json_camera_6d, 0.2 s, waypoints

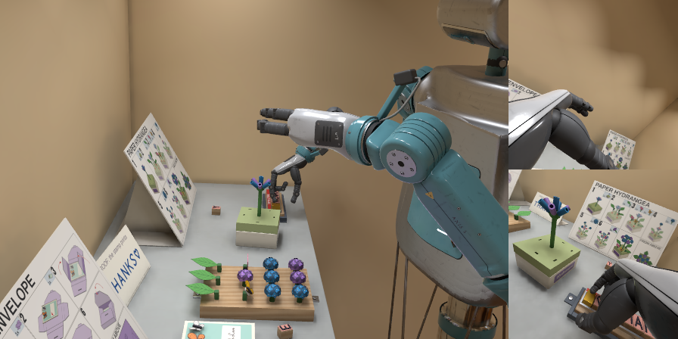R 89 87 1723, -4 100 -3, -100 -4 -2, 25, tips 15 19 124, 15 75 125, 7 43 74. L 75 -81 883, -10 -20 97, 99 0 11, 96, tips 15 12 123, 21 -106 124, 4 -106 125. Base. Camera 705, 4 -94 -32
{"right": {"position": [0.089, 0.087, 1.723], "rotation": [0.021, -0.026, -0.999, -0.999, -0.040, -0.020], "gripper": 0.025, "thumb": [0.015, 0.019, 0.124], "index": [0.015, 0.075, 0.125], "middle": [0.007, 0.043, 0.074]}, "left": {"position": [0.075, -0.081, 0.883], "rotation": [0.017, -0.979, -0.202, 0.994, -0.004, 0.106], "gripper": 0.096, "thumb": [0.015, 0.012, 0.123], "index": [0.021, -0.106, 0.124], "middle": [0.004, -0.106, 0.125]}, "base": [0.000, 0.000, 0.000]}

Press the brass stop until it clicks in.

{"right": {"position": [0.093, 0.092, 1.724], "rotation": [0.022, -0.015, -1.000, -0.999, -0.041, -0.021], "gripper": 0.026, "thumb": [0.016, 0.019, 0.124], "index": [0.015, 0.074, 0.125], "middle": [0.007, 0.043, 0.074]}, "left": {"position": [0.075, -0.081, 0.883], "rotation": [0.017, -0.979, -0.202, 0.994, -0.005, 0.106], "gripper": 0.096, "thumb": [0.015, 0.012, 0.123], "index": [0.021, -0.106, 0.124], "middle": [0.004, -0.106, 0.125]}, "base": [0.000, 0.000, 0.000]}
